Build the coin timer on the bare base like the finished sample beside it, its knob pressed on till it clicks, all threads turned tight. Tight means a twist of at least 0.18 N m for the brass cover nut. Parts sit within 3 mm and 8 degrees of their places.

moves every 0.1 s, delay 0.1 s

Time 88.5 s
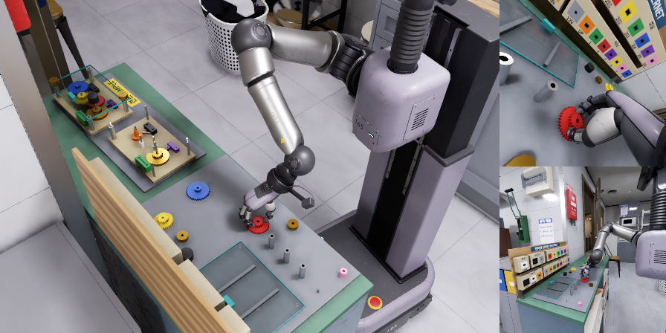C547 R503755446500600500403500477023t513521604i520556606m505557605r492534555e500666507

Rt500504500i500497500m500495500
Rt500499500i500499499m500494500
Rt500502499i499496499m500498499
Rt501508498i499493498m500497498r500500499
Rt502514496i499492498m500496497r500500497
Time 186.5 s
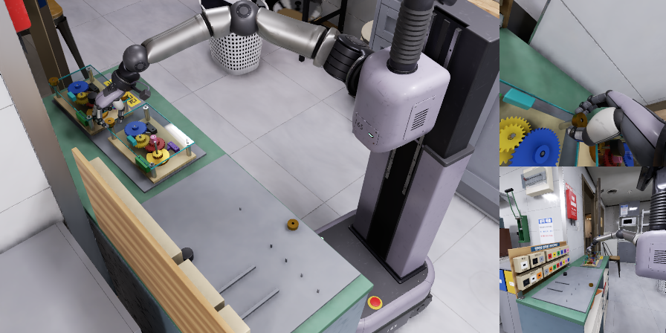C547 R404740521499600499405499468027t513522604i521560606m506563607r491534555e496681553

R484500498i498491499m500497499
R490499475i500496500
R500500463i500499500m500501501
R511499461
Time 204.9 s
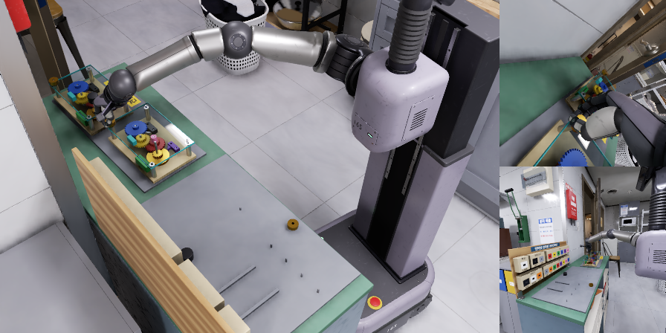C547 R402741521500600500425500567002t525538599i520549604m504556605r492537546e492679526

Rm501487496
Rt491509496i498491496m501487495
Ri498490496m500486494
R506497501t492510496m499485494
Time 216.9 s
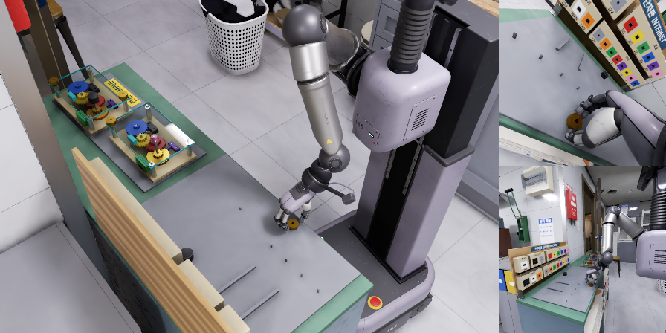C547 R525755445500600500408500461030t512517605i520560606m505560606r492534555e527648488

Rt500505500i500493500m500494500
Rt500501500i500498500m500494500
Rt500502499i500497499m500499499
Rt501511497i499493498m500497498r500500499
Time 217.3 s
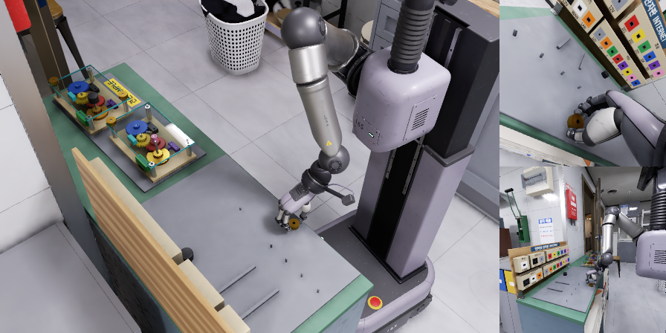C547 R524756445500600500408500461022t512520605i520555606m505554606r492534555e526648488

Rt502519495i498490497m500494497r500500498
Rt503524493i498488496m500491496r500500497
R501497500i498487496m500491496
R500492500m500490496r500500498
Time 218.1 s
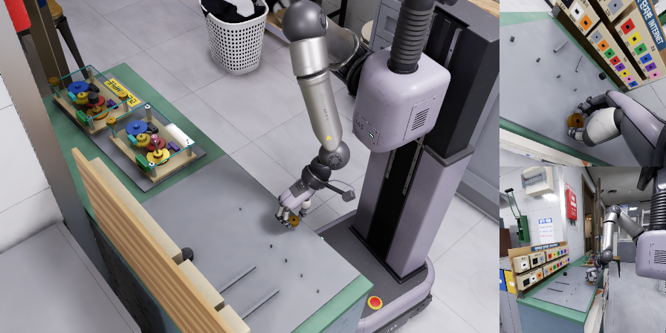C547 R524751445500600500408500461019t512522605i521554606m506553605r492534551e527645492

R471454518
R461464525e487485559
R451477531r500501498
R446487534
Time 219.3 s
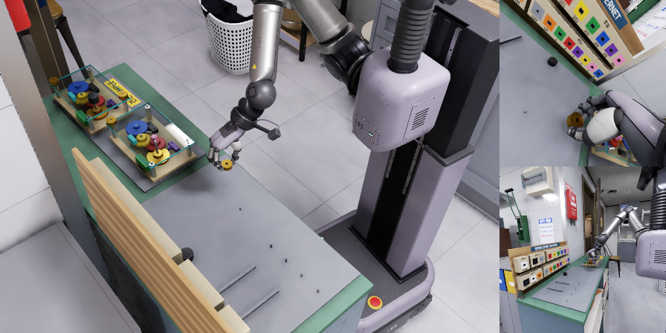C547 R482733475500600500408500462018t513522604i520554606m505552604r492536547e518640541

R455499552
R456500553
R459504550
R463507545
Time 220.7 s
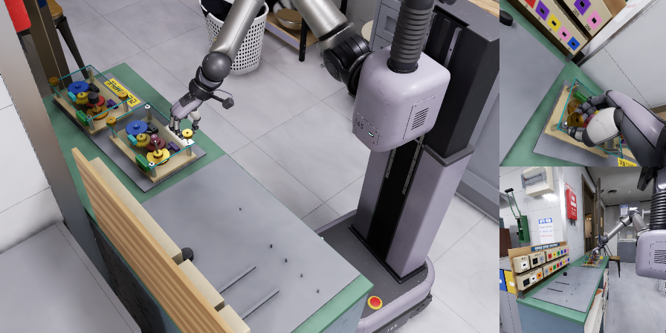C547 R457736505500600500407500462018t513522604i520554606m505552604r492536547e519646558

R499501501494500500500
R499502501
R500503501
R501503499
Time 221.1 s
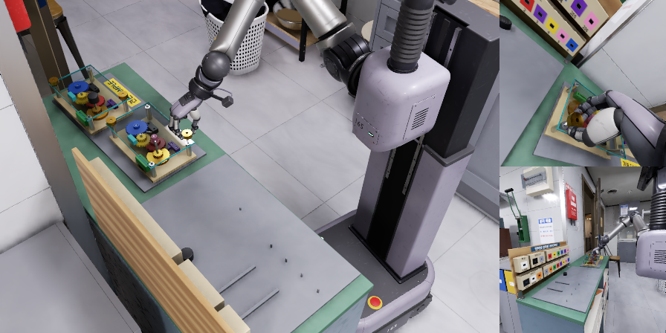C547 R457736505500600495407498462018t513522604i520554606m505552604r492536547e519648560

R501504499
R501506499t502521493i498485494m500494498r500501500
R501507500
R501507499
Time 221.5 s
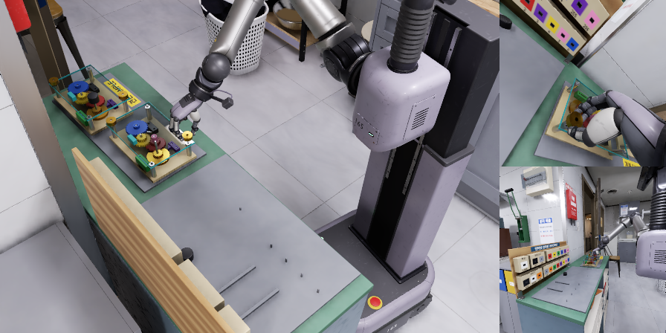C547 R457738505500600495407498462018t512523604i520554606m505552604r492536546e518650561

R501505499
R501503499
hold
hold
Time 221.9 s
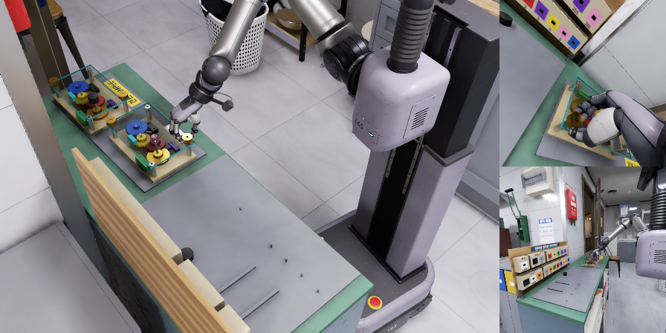C547 R457740505500600495407498462018t511523604i521554606m506552605r492536547e517651562

Rt505520494i497485495
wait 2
R501500499500522498500t506521494
R501500499500545497500
R501500499500563497500
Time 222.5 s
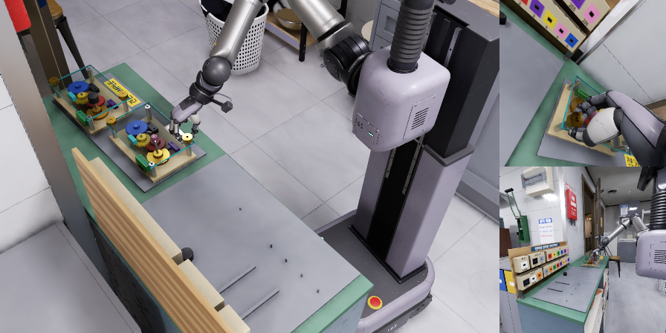C547 R457740505501600495404499472018t511523604i521554606m506552605r492536547e517652562

R501500499500567497500t505516495i498488496m499495498
R501500498500553498500t501506499i499496499m500498500
R501500498500534499500t500500499i500501500m500501500
Rt500499500i500503500m501503500
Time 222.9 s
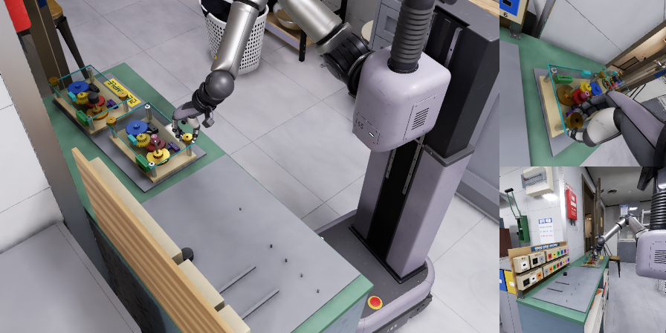C547 R457740505501600494406503535019t510521605i521554606m505552605r492536547e511651553

R502500501501507500500t502498500i500504500m500504500
R507499510504503500500t502497500i500505500m500504500
R513499520506501500500t502500500i500502500m500502500r500499502
R511499521t501502500i499500500r500498503
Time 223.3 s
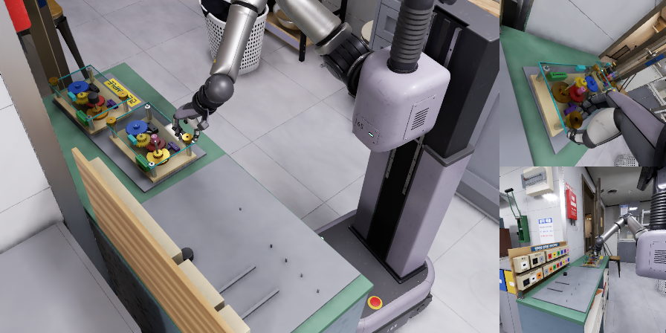C547 R458740506500600496410502544026t511519604i521559606m506556605r492536547e510650549

R505498515504500500500t501503500i499498500r500499504
R498499506r500499505
R493499498r500499505
R487500487t501501500r500499504
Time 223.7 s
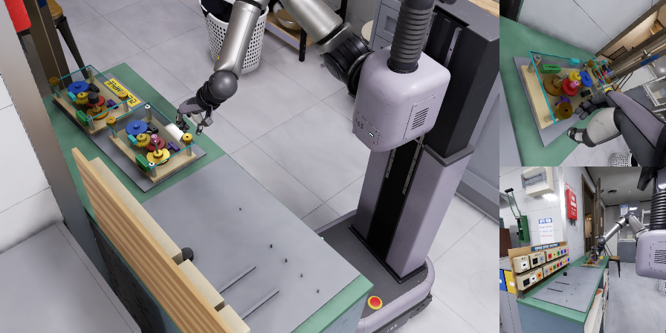C547 R459740511500600500410500544023t512521604i520557606m506557605r492534553e512649551

R482499477
R482499467e485506472
R487499463r500500501e486506471
R498499466499500501500t508504500
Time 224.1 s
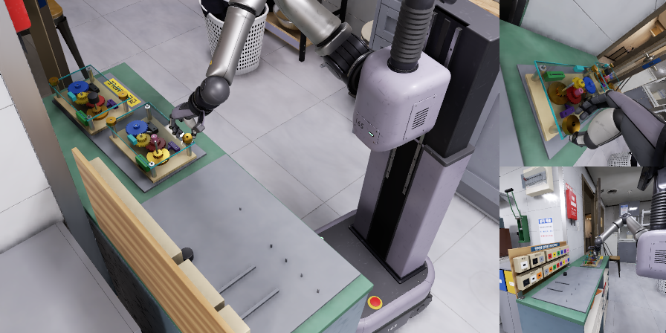C547 R455740505501600501410500544029t504516604i520557606m506557605r492534555e509650546

R509500477t511510500
R519500499t504506500
R522498518t500501500
R522498531
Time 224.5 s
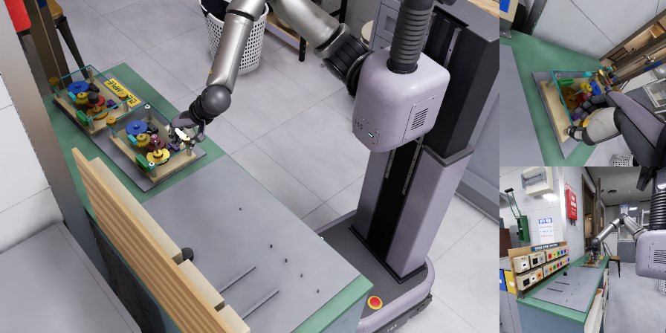C547 R457740499500600500410500544022t514523605i520557606m506558605r492534555e508650540

R521500536
R510500530m498491498e510501528
R495500519i498492498
R481500500m500499500
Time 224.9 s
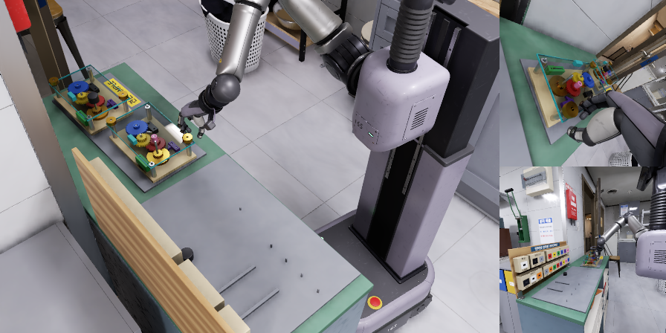C547 R461740509500600500410500544022t513522605i520558606m505556605r492534555e512649550

R474501483i500499500
R478500469
R486499463
R498499466t509505500m500501500
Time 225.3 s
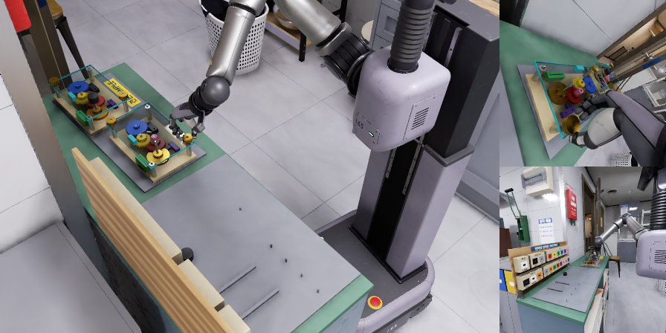C547 R455740505501600500410500544029t504515604i520557606m506556605r492534555e509650546

R509500477t510510500
R519500499t504505499e504497505
R522499518t500501500
R523498531
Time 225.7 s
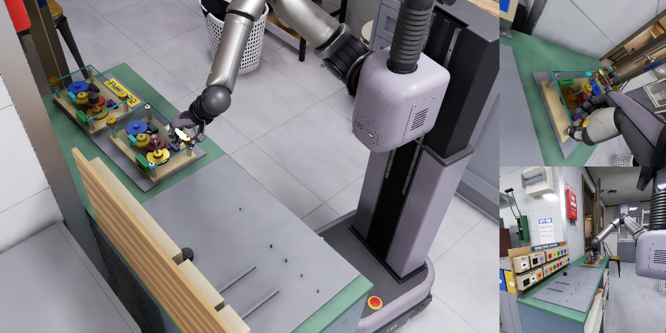C547 R457740499500600500410500544022t514523604i520557606m506558605r492534555e508650540

R521500536m499496499
R510500530m498491498
R495500519i498492498
R481500500i498494499m500499500
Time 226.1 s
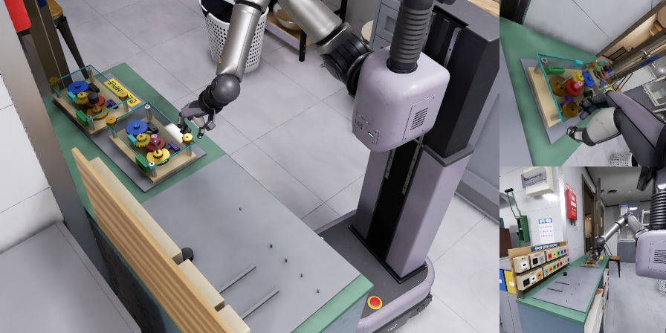C547 R461740509500600500410500544023t513522605i521559606m505556605r492534555e512649549

R474500483i499499500e487508483
R478500469
R486499463
R498499466t507506500m500501500
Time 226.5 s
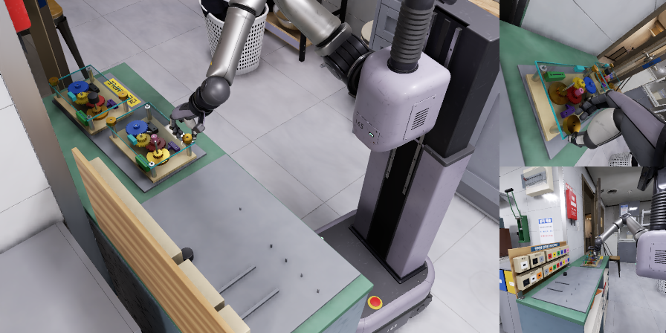C547 R455740505501600500410500544029t505515605i519556606m505556605r492534555e509650546

R509500477t508511499
R519500499t503505499
R522498519t500501500
R522498531e513496532
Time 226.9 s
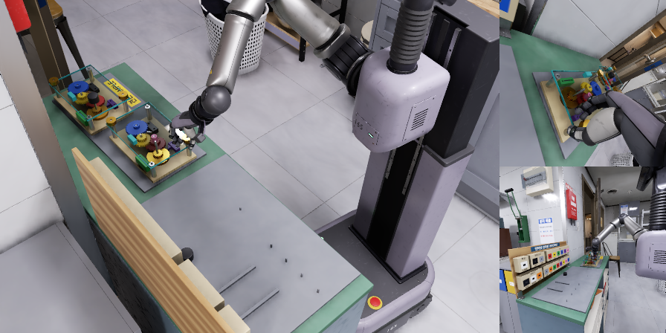C547 R457740499500600500410500544021t514523604i519556606m506558605r492534555e508650540

R521500536m499496499
R510500530i500498499m499491498
R495500519
R481500500i500495499m500499500
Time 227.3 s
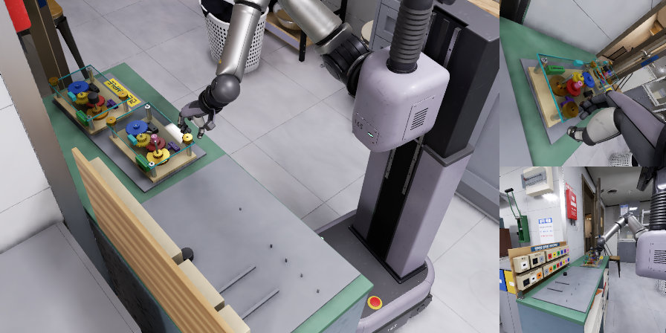C547 R461740509500600500410500544022t513522605i520558606m505556605r492534555e512649549

R474501483i500499500
R478500469
R486499463m500501500
R498499466t509505500e491502476
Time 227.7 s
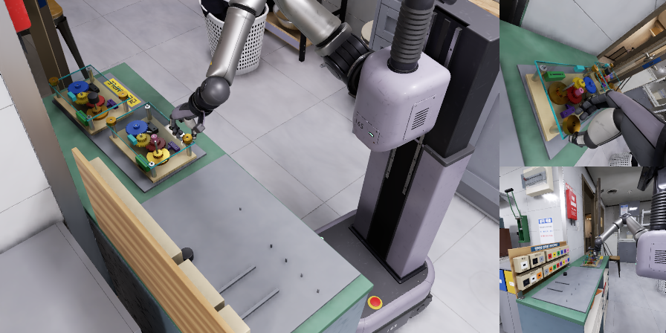C547 R455740505501600500410500544028t504515605i520556605m505556605r492534555e509650546

R509500477t510510499
R519500499t503505499
R522498518t500501500
R523498531
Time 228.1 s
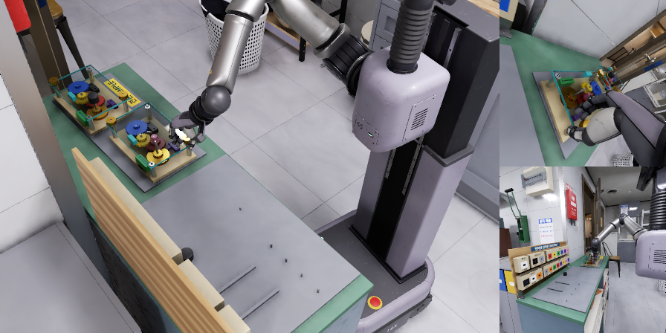C547 R457740499500600500410500544022t514523604i520556605m506558605r492534555e507650540

R523500535t499499500m499496499
R520500527m498491498
Ri498492499m499495499
Ri499492499m500499500
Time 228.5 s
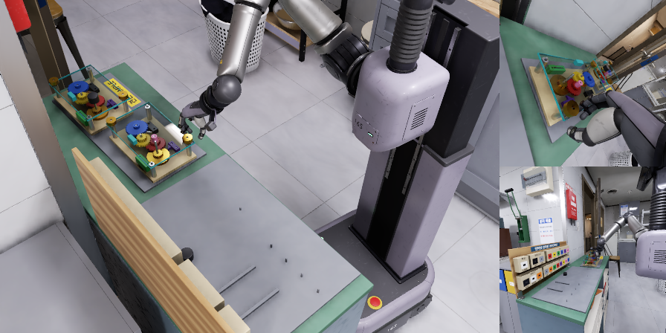C547 R462740508500600500410500544023t513522604i520559606m505556605r492534555e512648549

Ri500498499
Ri500501500
Ri500501500m500501500
R499499501
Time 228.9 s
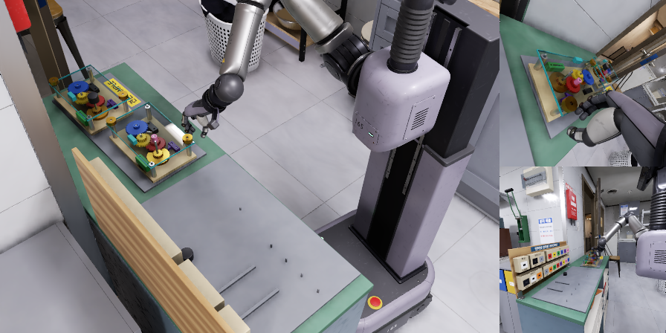C547 R463740509500600500410500544022t513522604i520556605m505556605r492534555e513648550

R491499503e497505504
R481500503e495507503
R475500494e490508493
R474500481e486507481
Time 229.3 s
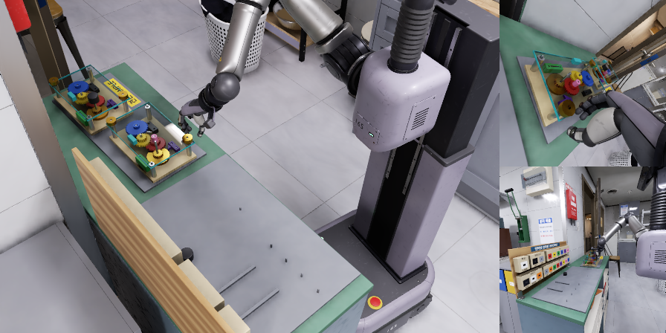C547 R460740510500600500410500544022t513522604i520556605m505557605r492534555e512649551

R478499469
R486499463
R498499466t508505500
R509500477t510511500
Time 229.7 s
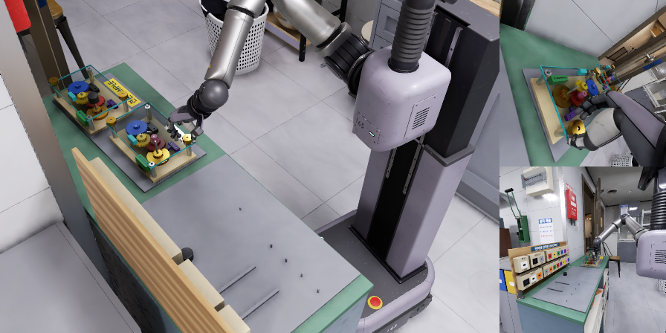C547 R454740502500600500410500544029t508515605i520556605m505557605r492534555e508651544

R519500499t504506500
R523499518t500501500
R523498530e514496531
R521500535
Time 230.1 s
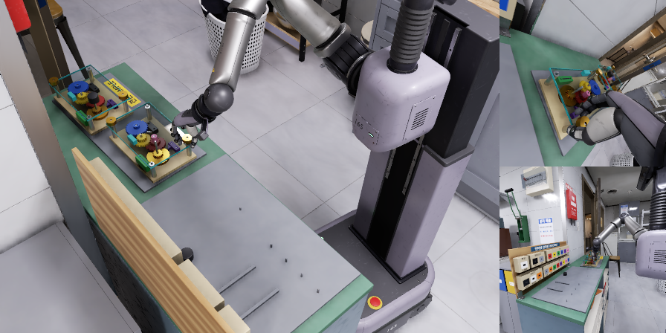C547 R458740501500600500410500544024t514523605i520556605m506563607r492534555e508649541

R510500530m499491498
R495500520i498492499
R481500500i499493499m500499500
R474500483i500499500
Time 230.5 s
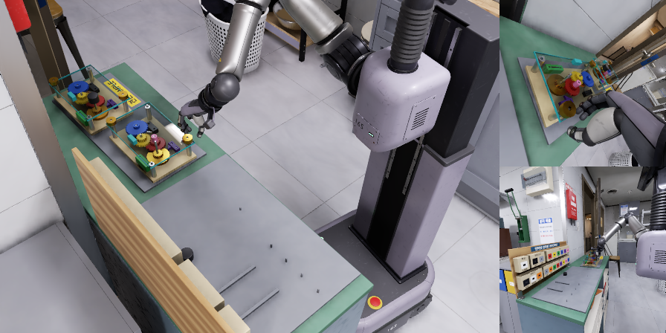C547 R460740510500600500410500544021t513522604i520557605m505556605r492534555e512649550

R478500469
R486499463m500501500
R498499466t508506500e491502476
R509500478t509511499
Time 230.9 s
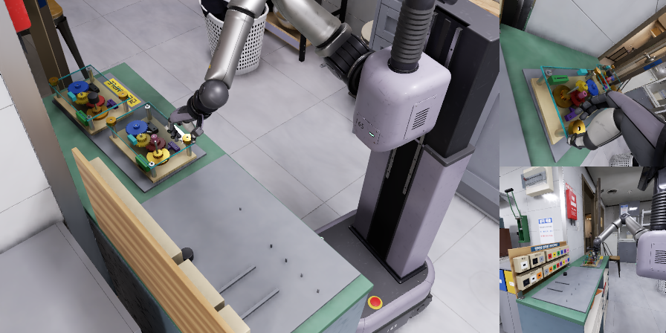C547 R454740502500600500410500544028t509515605i520556605m505556605r492534555e508651543

R519500499t503505499
R522499518t500501500
R523498530
R521500536m499496499
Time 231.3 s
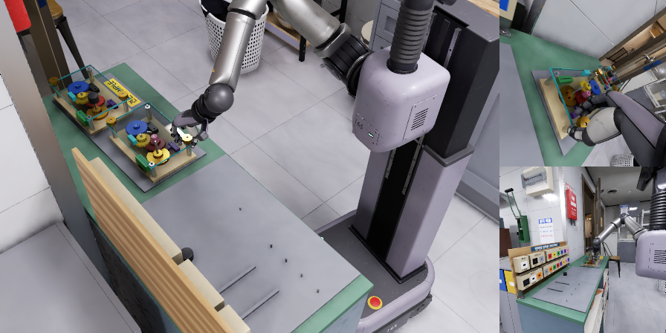C547 R458740501500600500410500543024t514523604i520556605m506563607r492534555e508650542

R510500530m499491498e510501528
R495500520i498492499
R481500500i499494499m500499500
R474500483i500499500
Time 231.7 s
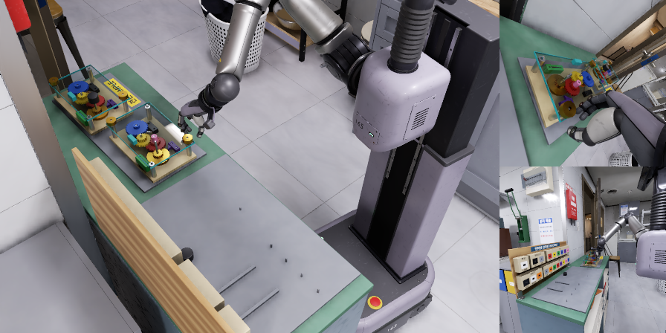C547 R460740510500600500410500544021t513522605i520557605m505555605r492534555e512649550

R478500469
R486499463m500501500
R498499466t509505500
R509500477t511510500
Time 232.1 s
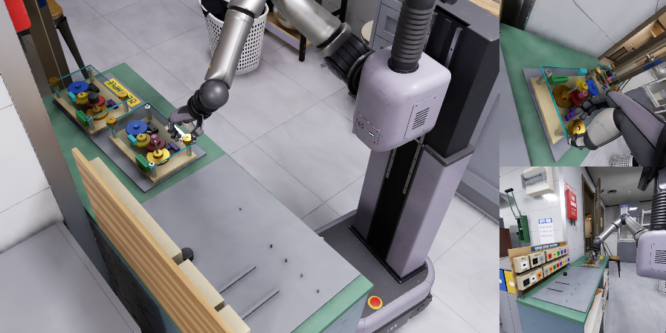C547 R454740502500600500410500544029t508515605i520556605m505556605r492534555e508651543

R519500499t504505499e504496505
R523498518t500501500
R523498531
R521500536
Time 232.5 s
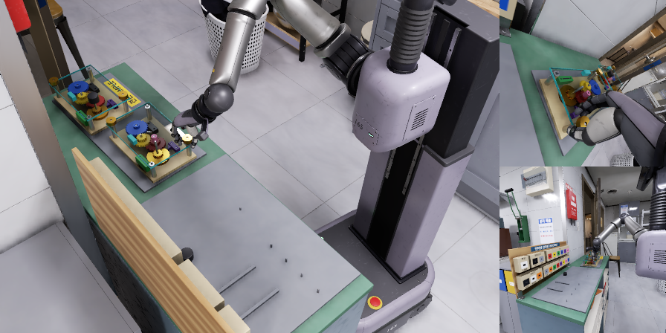C547 R458740501500600500410500544024t514523604i520556605m506563607r492534555e508650542

R509500530m499491498
R495500519i498492499
R481500499i498493499m500499500
R474501483i499499499
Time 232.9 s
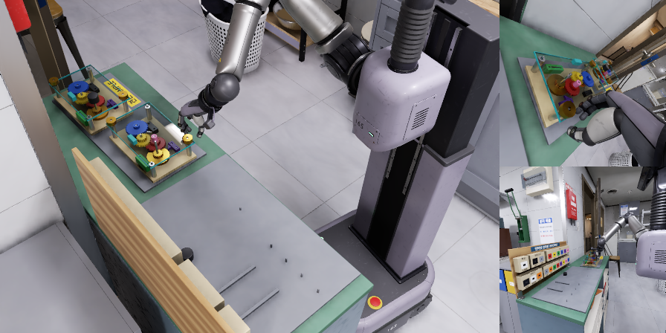C547 R459740510500600500410500544021t513522605i520556606m505556605r492534555e511649549

R478500469e484507473
R486499463e486507471
R498499467t508506499
R509500478t509510499
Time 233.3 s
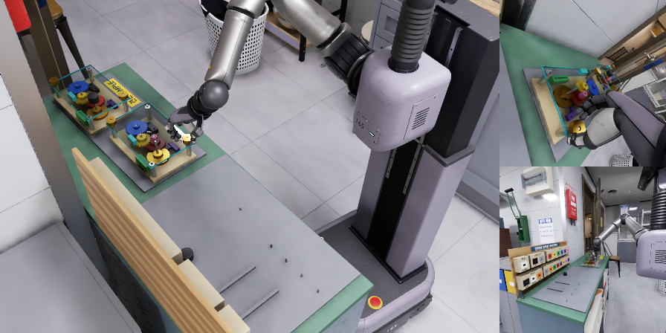C547 R454740502500600500410500544028t509516605i519556605m505556605r492534555e508651543

R519500499t503505499
R523498518t500501500
R522498531
R521500536
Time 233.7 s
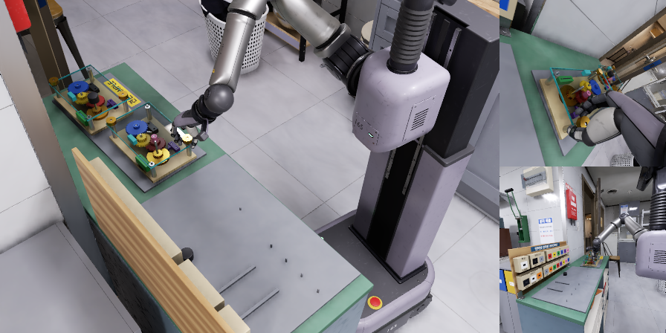C547 R458740501500600500410500543024t514523604i519556605m507563607r492534555e508650541

R510500531t499499500i500499500m498491497e509501527
R495500519i499492499
R481500499m500499500
R474501483i500499500m501501501
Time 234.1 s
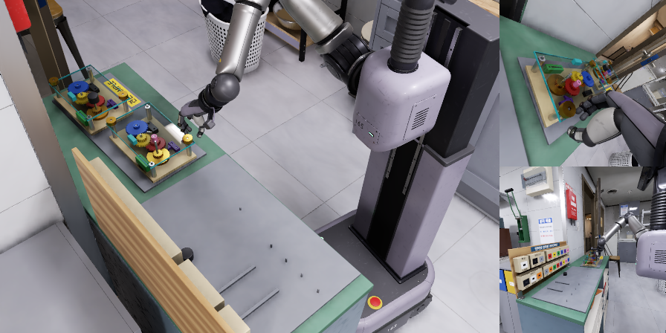C547 R460740510500600500410500544021t513522604i520557605m505555604r492534555e512649550

R478500469
R486499463m500501500
R498499466t508506500
R509499478t509511500
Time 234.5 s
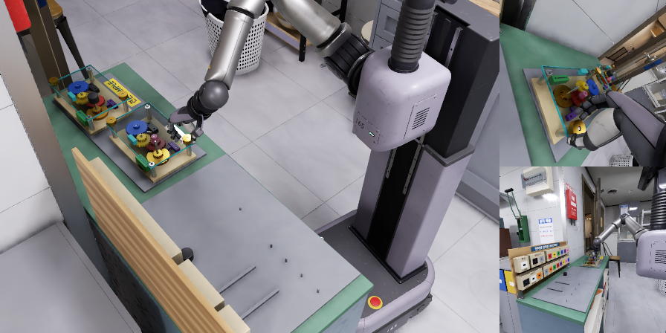C547 R454741502500600500410500544028t509515605i520556605m505557605r492534555e508651543

R519500500t503505500e505496506
R522498519t500496500i500505500m500505500e509496522
R518499533t499493500i500506500m500506500
R515500538t499494500m499502499
